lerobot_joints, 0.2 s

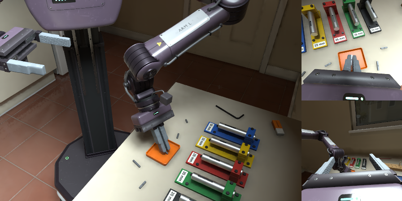R joints -12 21 18 142 -68 4 -128, 388 -69 321, 45 89 -7, 89 -45 -2, 110. L joints 75 37 -109 112 -73 -55 8, 455 176 22, 52 22 -83, 39 -92 0, 5. Torso joints 744. Camera 945 -1 606, -75 21 -62, 27 96 0
{"right_j1.pos": -11.8, "right_j2.pos": 20.9, "right_j3.pos": 18.2, "right_j4.pos": 142.0, "right_j5.pos": -67.9, "right_j6.pos": 4.1, "right_j7.pos": -128.5, "right_grip.pos": 100, "left_j1.pos": 74.8, "left_j2.pos": 37.2, "left_j3.pos": -108.6, "left_j4.pos": 111.5, "left_j5.pos": -72.6, "left_j6.pos": -55.4, "left_j7.pos": 7.8, "left_grip.pos": 4, "t1.pos": 743.9}

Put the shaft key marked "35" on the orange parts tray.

{"right_j1.pos": -11.8, "right_j2.pos": 20.9, "right_j3.pos": 18.3, "right_j4.pos": 142.1, "right_j5.pos": -67.9, "right_j6.pos": 4.1, "right_j7.pos": -128.4, "right_grip.pos": 100, "left_j1.pos": 74.7, "left_j2.pos": 37.3, "left_j3.pos": -108.7, "left_j4.pos": 111.5, "left_j5.pos": -72.5, "left_j6.pos": -55.4, "left_j7.pos": 7.7, "left_grip.pos": 13, "t1.pos": 743.9}
